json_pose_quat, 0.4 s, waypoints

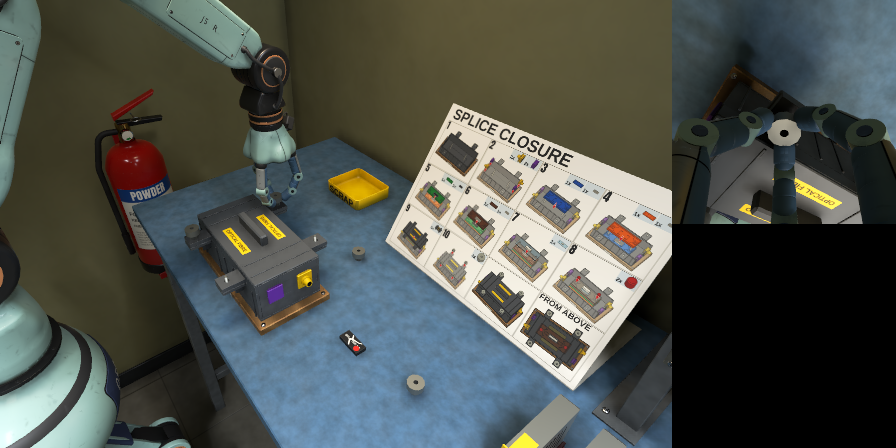R 439 65 111, -1 1 -100, 12 -99 -1, 19, tips 0 -17 146, 16 8 146, -15 9 146. Base. Camera 121 -600 581, 46 66 -60, 81 -59 -2
{"arm": {"position": [0.439, 0.065, 0.111], "rotation": [0.005, -0.998, -0.058, 0.003], "gripper": 0.019, "thumb": [0.000, -0.017, 0.146], "index": [0.016, 0.008, 0.146], "middle": [-0.015, 0.009, 0.146]}, "base": [0.000, 0.000, 0.000]}

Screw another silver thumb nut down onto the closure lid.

{"arm": {"position": [0.439, 0.064, 0.111], "rotation": [0.002, -0.925, 0.381, 0.002], "gripper": 0.004, "thumb": [0.000, -0.004, 0.140], "index": [-0.002, -0.001, 0.136], "middle": [0.000, -0.002, 0.137]}}
